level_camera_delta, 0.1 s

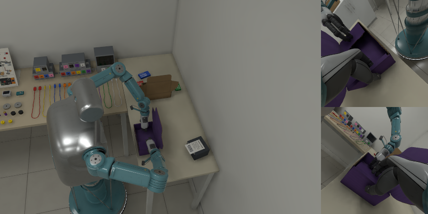R 15 1521 885, -9 92 38, -21 -39 90, 44, tips 15 17 124, 21 76 125, 4 78 126. L -31 1565 1072, -6 96 26, -22 -27 94, 4, tips 14 -34 125, 17 -53 124, 4 -54 125. Base. Camera 2387, 5 78 63, 100 -6 0

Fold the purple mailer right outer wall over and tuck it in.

R501511502484500497501t500500500i500500500m501499500 L501500500501500500496t502470487i503517492m501510495 B500500500
